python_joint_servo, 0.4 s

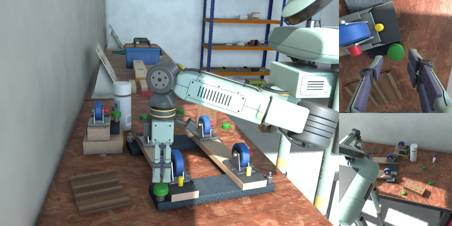R joints -81 104 74 99 -107 -103 -17, 650 240 113, 0 0 -100, 9 100 0, 46. Torso joints 616. Base. Camera 740 981 513, -14 -94 -31, -99 13 3
arm.servo_j([-1.417, 1.822, 1.290, 1.720, -1.872, -1.797, -0.289])
arm.gripper.move(0.046)
torso.move(0.616)
base.move(0.000, 0.000, 0.000)

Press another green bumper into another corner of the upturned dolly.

arm.servo_j([-1.382, 1.931, 1.202, 1.741, -2.003, -1.848, -0.401])
arm.gripper.move(0.052)
torso.move(0.614)
